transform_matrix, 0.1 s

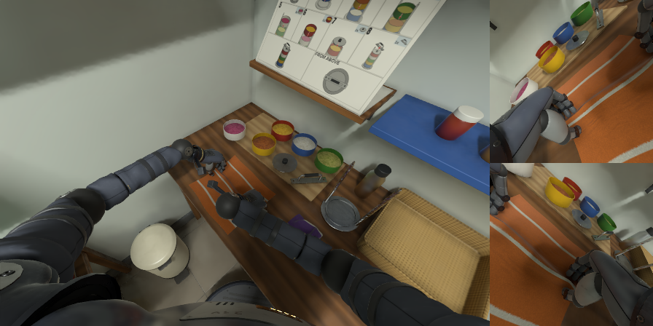R 438 36 15, 0 0 -100, 80 -60 0, 23, tips 15 27 124, 21 65 126, 4 64 125, -13 62 121, -28 66 110. L 587 198 15, 0 1 -100, -68 73 1, 25, tips 14 -25 125, 21 -66 125, 4 -64 125, -13 -62 122, -28 -64 109. Base. Head 8 52. Camera 122 10 696, 61 9 -79, 14 -99 0
right matrix: 0.605 0.797 -0.001 0.438 0.797 -0.605 0.003 0.036 0.002 -0.003 -1.000 0.015; gripper: 0.023; thumb: 0.015 0.027 0.124; index: 0.021 0.065 0.126; middle: 0.004 0.064 0.125; ring: -0.013 0.062 0.121; little: -0.028 0.066 0.110
left matrix: -0.733 -0.681 -0.002 0.587 -0.681 0.733 0.006 0.198 -0.003 0.006 -1.000 0.015; gripper: 0.025; thumb: 0.014 -0.025 0.125; index: 0.021 -0.066 0.125; middle: 0.004 -0.064 0.125; ring: -0.013 -0.062 0.122; little: -0.028 -0.064 0.109
base: 0.000 0.000 0.000
head: 0.140 0.908

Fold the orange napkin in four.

right matrix: 0.605 0.797 -0.007 0.438 0.797 -0.605 0.002 0.036 -0.003 -0.006 -1.000 0.012; gripper: 0.014; thumb: 0.015 0.032 0.124; index: 0.021 0.059 0.126; middle: 0.004 0.060 0.125; ring: -0.013 0.057 0.121; little: -0.028 0.060 0.110
left matrix: -0.734 -0.680 -0.005 0.587 -0.680 0.734 0.008 0.199 -0.002 0.010 -1.000 0.010; gripper: 0.015; thumb: 0.015 -0.032 0.124; index: 0.021 -0.062 0.125; middle: 0.004 -0.060 0.125; ring: -0.013 -0.057 0.122; little: -0.028 -0.059 0.109
head: 0.142 0.908
